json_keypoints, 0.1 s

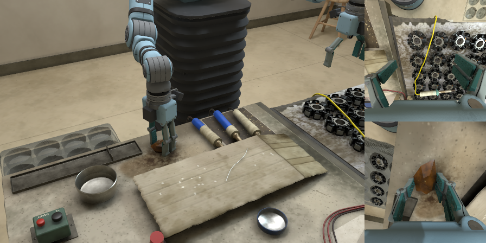R 469 -353 19, 0 0 -100, 93 36 0, 49. L 553 212 186, 0 0 -100, 0 100 0, 120. Camera 1188 -651 627, -73 37 -57, 45 89 0
{"right": {"points": [468.6, -353.3, 138.5, 436.8, -365.8, 18.5, 500.7, -341.1, 18.6]}, "left": {"points": [553.3, 211.7, 305.9, 553.2, 281.7, 185.9, 553.2, 141.7, 185.8]}}

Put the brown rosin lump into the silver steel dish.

{"right": {"points": [467.9, -352.9, 149.3, 441.3, -363.4, 29.3, 494.9, -342.7, 29.3]}, "left": {"points": [553.3, 211.7, 305.7, 553.2, 281.7, 185.8, 553.2, 141.7, 185.7]}}
